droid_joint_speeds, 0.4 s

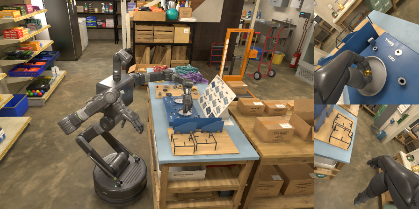R joints 122 85 -77 111 -84 91 -162, 392 -402 242, 0 0 -100, 99 17 0, 96, tips 15 -12 123, 21 106 124, 4 106 125, -13 107 122, -28 104 102. L joints 95 53 -83 93 107 -64 -28, 522 194 72, -1 0 -100, -41 91 1, 9, tips 16 -36 123, 23 -60 124, 5 -60 125, -10 -40 59, -21 -40 53. Torso joints 236. Base. Camera 919 -1264 962, -35 80 -49, 91 42 3

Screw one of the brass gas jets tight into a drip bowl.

[0.00, 0.00, 0.00, 0.00, 0.00, 0.00, 0.00, 0.00, 0.000, 0.000, 0.000, 0.000, 0.000, 0.000, 0.000, 0.000, 0.000, 0.000, 0.000, 0.000, 0.000, 0.000, 0.000, -0.06, -0.61, 0.17, -1.01, 0.47, -1.24, -2.00, 1.00, 0.000, 0.005, 0.003, 0.000, 0.000, 0.001, 0.000, -0.003, 0.002, 0.000, -0.001, -0.003, -0.001, -0.003, -0.004, 0.000, 0.000, 0.000, 0.000]
